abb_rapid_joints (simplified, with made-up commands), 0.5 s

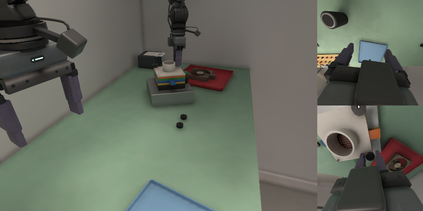R joints 69 60 -100 108 -66 -18 93, 382 -321 152, 0 0 -100, 66 -75 0, 32. L joints -61 87 45 139 -80 -14 135, 251 390 269, 0 0 -100, 0 -100 0, 94. Torso joints 745. Base. Camera -56 527 453, 47 -73 -50, -84 -54 -2
T_ROB_R: MoveAbsJ [69.0,60.5,-99.6,108.3,-65.9,-18.1,93.3], v10, fine, tool0;
T_ROB_R: g_MoveTo 31.7;
T_ROB_L: MoveAbsJ [-61.5,86.8,44.7,138.6,-79.9,-13.6,134.8], v10, fine, tool0;
T_ROB_L: g_MoveTo 94.0;
Set_torso [744.6];
Set_base [0.0,0.0,0.0];

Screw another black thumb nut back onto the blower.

T_ROB_R: MoveAbsJ [74.0,59.8,-106.3,108.8,-63.4,-17.2,30.1], v60, fine, tool0;
Set_base [0.0,-0.1,0.0];
